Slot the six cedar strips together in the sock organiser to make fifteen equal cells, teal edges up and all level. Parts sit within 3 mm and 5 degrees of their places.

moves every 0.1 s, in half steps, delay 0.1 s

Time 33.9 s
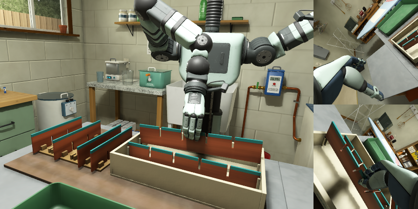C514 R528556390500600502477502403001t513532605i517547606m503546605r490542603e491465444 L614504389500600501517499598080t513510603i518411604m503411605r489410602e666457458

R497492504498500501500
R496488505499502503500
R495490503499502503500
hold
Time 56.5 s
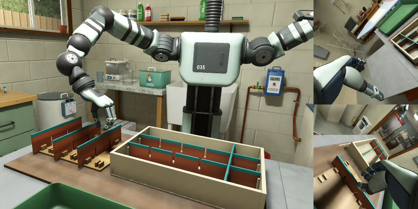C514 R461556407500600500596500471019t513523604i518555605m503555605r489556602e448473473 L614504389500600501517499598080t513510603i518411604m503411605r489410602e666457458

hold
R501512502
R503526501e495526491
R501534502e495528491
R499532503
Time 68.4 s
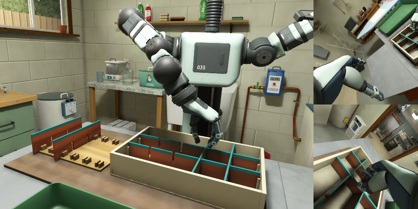C514 R530553381504600503595497470019t512524605i518556606m503555605r489556602e478478444 L614504389500600501517499598080t513510603i518411604m503411605r489410602e666458458

R415474536501500502500e444482540
R406490540499500503500
R406500540
R403500540
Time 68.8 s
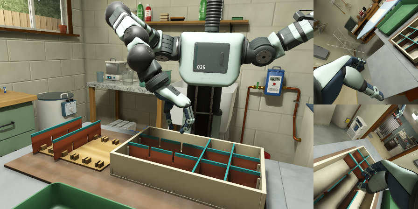C514 R512549389502600502595498470019t512524605i518556606m503555605r489556602e466472453 L614504389500600501517499598080t513510603i518411604m503411605r489410602e666457458

R405498539
R406498540499498503500
R406498540
R408498539
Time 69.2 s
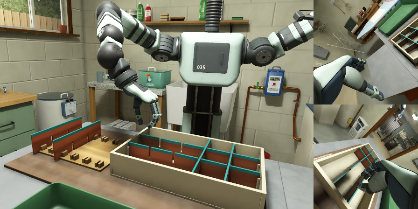C514 R491549397502600502596499470019t512524605i518556606m503555605r489556602e456470464 L614504389500600501517499598080t513510603i518411604m503411605r489410602e666457458

R405500539
R405500539499500503500
R405498539
R408498539
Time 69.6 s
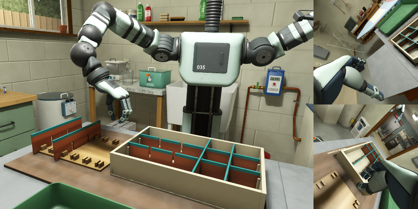C514 R468549406501600501596500471019t512524605i518556606m503555605r489556602e449469475 L614504389500600501517499598080t513510603i518411604m503411605r489410602e666457458

R406498540498500501500
R408500539
R415508536499498503500
R425520530
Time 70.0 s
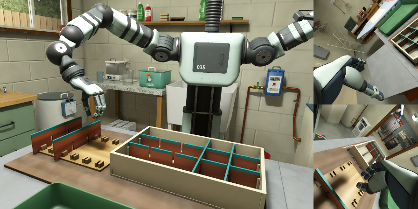C514 R448549414500600500596500471019t512524605i518556606m503555605r489556602e446470479 L613504390500600501517499598080t513510603i518411604m503411605r489410602e666457458

R452532520
R479536512
R494524506
hold
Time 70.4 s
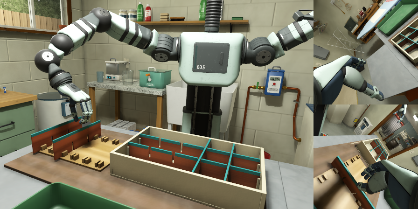C514 R441556417500600500596500471019t512524605i518556606m503555605r489556602e445473479 L613504389500600501517499598080t513510603i518411604m503411605r489410602e666457458

hold
hold
hold
hold
R504498500
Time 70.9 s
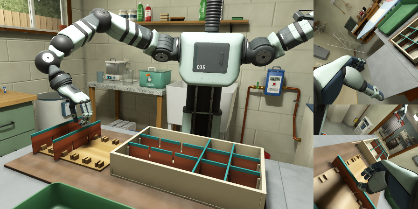C514 R441556417499600500596501471019t512524605i518556606m503555605r489556602e445474479 L613504389500600501517499598080t513510603i518411604m503411605r489410602e666457458

hold
hold
hold
R503512501
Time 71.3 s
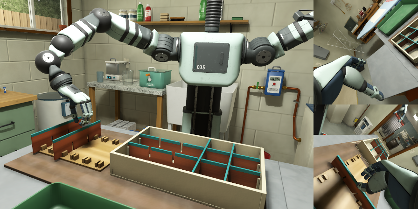C514 R441556417499600500596501471019t512524605i518556606m503555605r489556602e445474478 L613504389500600501517499598080t513510603i518411604m503411605r489410602e666457458

R503526501
R501532502
R501532502
R501530502
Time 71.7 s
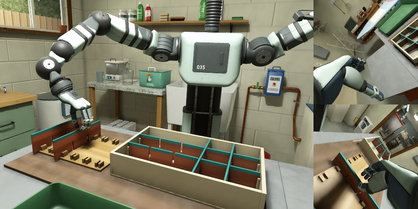C514 R441563417500600500596501471019t512524605i518556606m503555605r489556602e444478477 L613504389500600501517499598080t513510603i518411604m503411605r489410602e666457458

R502524504
R502512504
R501504502
hold
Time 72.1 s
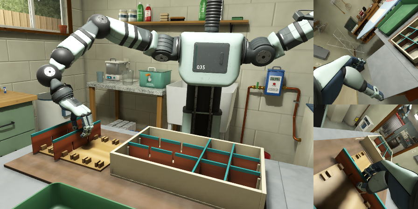C514 R441566417500600500596500471019t512524605i518556606m503555605r489556602e444480476 L613504389500600501517499598080t513510603i518411604m503411605r489410602e666457458

Rt501503500i500498500m500498500r500498500
Rt501506500i500494500m500495500r500495500
Rr500495500
Rt500505500i500494500m500495500r500495500
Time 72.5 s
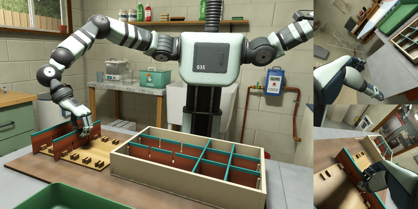C514 R441566417500600500596500471013t513527605i518552606m503553605r489553602e444480476 L613504389500600501517499598080t513510603i518411604m503411605r489410602e666457458

Rt500505500i500494500m500495500r500494500
Rt500505500i500494500m500495500r500495500
Rt500505500i500493500m500495500r500494500
Rt500500499i500498499m500495500r500495500
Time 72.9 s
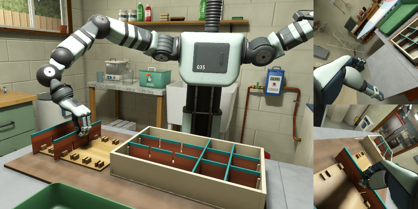C514 R441566417500600500596500471002t513532605i518547606m503547605r489547602e444480476 L613504389500600501517499598080t513510603i518411604m503411605r489410602e666457458

Rt500504498i499496498m500500499r500494500
Rt500506498i499496498m500500499
Rt500507498r500496500
Rr500498499
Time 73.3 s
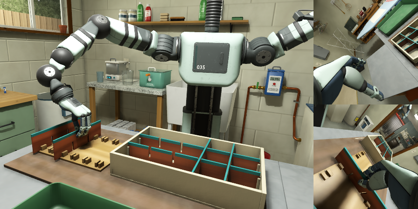C514 R441566417500600500596500471001t513532605i517545606m503545605r489541603e444480476 L613504389500600501517499598080t513510603i518411604m503411605r489410602e666457458

Rr501497499
hold
hold
R502486504
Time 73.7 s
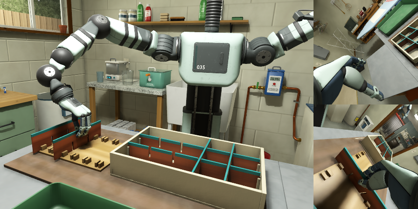C514 R441566417499600500596500471001t513532605i517545606m503545605r489541603e444480476 L613504389500600501517499598080t513510603i518411604m503411605r489410602e666457458

R502474504
R501466502
R503460501e501488506
R504446503
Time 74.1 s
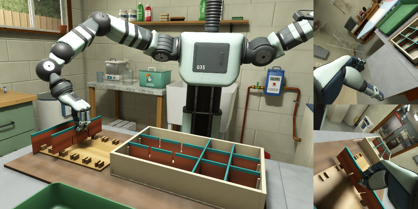C514 R441561417499600500596501471001t513532605i517546606m503545605r490540603e444477477 L613504389500600501517499598080t513510603i518411604m503411605r489410602e666457458

R502434504
R502436504
R501448502
R501472502
